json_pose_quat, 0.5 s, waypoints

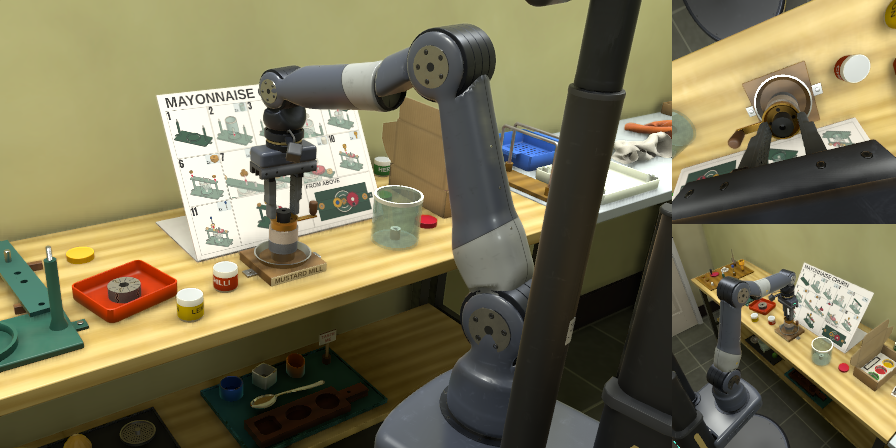R 530 12 117, -1 0 -100, 24 97 0, 37. Camera -327 809 625, 61 -67 -42, -72 -69 5
{"arm": {"position": [0.530, 0.012, 0.117], "rotation": [0.005, -0.121, -0.993, -0.001], "gripper": 0.037}}

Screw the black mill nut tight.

{"arm": {"rotation": [0.001, -0.122, -0.993, -0.002], "gripper": 0.017}}
